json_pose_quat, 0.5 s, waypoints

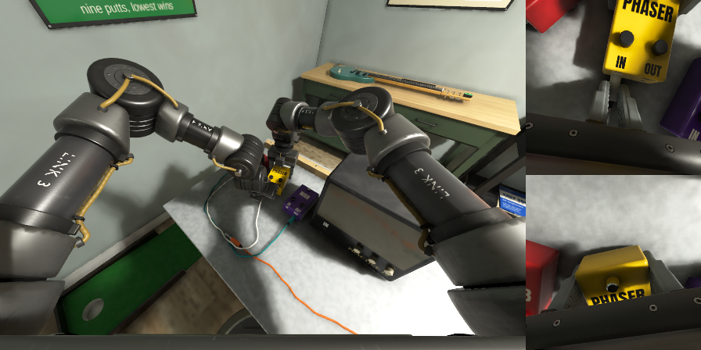R 649 -77 19, 1 0 -100, -40 -92 0, 74. L 540 -9 29, 46 -20 -86, -40 -92 0, 13. Base. Camera 129 0 549, 69 0 -72, 0 -100 0
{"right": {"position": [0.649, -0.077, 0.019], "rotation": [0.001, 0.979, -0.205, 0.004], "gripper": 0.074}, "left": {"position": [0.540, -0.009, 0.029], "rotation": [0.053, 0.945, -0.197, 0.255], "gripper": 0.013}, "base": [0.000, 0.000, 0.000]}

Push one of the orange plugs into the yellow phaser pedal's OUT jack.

{"right": {"position": [0.648, -0.077, 0.015], "rotation": [0.001, 0.979, -0.205, -0.001], "gripper": 0.064}, "left": {"position": [0.525, 0.001, 0.046], "rotation": [0.045, 0.956, -0.152, 0.248], "gripper": 0.025}}
